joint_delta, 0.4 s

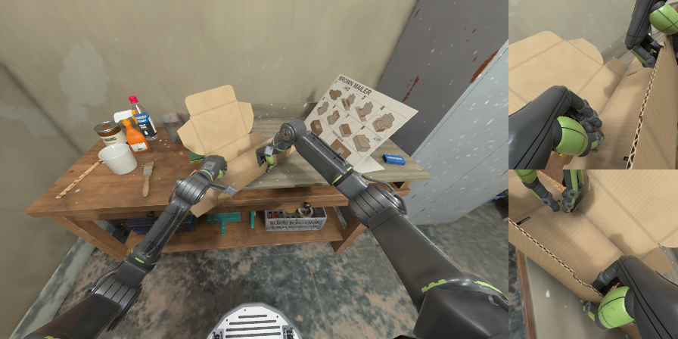R joints 62 17 -51 68 58 -74 -10, 604 -72 97, -6 -8 -100, 69 72 -10, 0, tips 16 37 123, 20 50 124, 5 50 123, -12 47 120, -27 50 110. L joints 25 19 -31 107 2 -55 29, 583 100 110, 51 -11 -85, -83 18 -53, 4, tips 15 -37 124, 21 -57 125, 4 -56 125, -13 -57 121, -28 -59 109. Torso joints 379. Base. Head -2 44. Camera 99 -3 582, 72 -3 -69, -4 -100 0

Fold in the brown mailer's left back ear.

R487497494487497511493500t503530486i500485493m500495497r500498499l500500500 L564403442395277392668501t500500500i500500500m500499500 B500500500
